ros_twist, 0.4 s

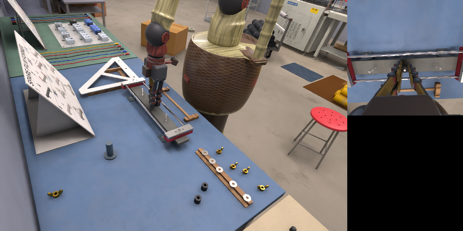R 442 181 74, 0 -1 -100, 19 -98 1, 17. Base. Camera 702 879 605, -36 -69 -63, -92 38 11

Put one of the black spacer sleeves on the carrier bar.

twist: {linear: {x: 0.000, y: -0.001, z: -0.011}, angular: {x: 0.01, y: -0.01, z: 0.00}}
gripper: {position: 0.028}
cmd_vel: {linear: {x: 0.000, y: 0.000}, angular: {z: 0.000}}
